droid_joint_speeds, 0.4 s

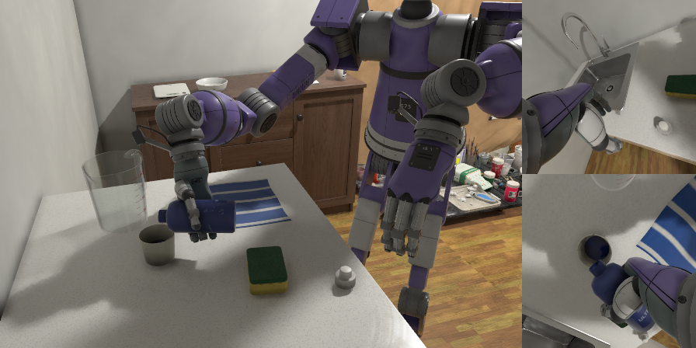R joints 74 22 -16 62 51 -89 143, 683 -205 80, 64 68 -36, -30 -21 -93, 18, tips 14 27 122, 20 63 123, 5 57 124, -12 69 121. L joints 120 38 -99 90 67 -62 55, 619 133 145, 0 0 -100, -100 9 0, 57, tips 15 -11 124, 21 -83 125, 4 -83 125, -12 -83 122. Torso joints 467. Camera 1200 234 522, -77 -45 -44, -50 87 -3

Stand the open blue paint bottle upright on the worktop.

[0.22, -0.06, 0.20, -0.57, 0.31, -0.15, -0.13, 0.97, 0.000, 0.000, 0.000, 0.000, 0.000, 0.000, 0.000, 0.000, 0.000, 0.000, 0.000, 0.000, 0.00, 0.00, 0.00, 0.00, 0.00, 0.00, 0.00, 0.40, 0.000, 0.000, 0.000, 0.000, 0.000, 0.000, 0.000, 0.000, 0.000, 0.000, 0.000, 0.000, 0.000]
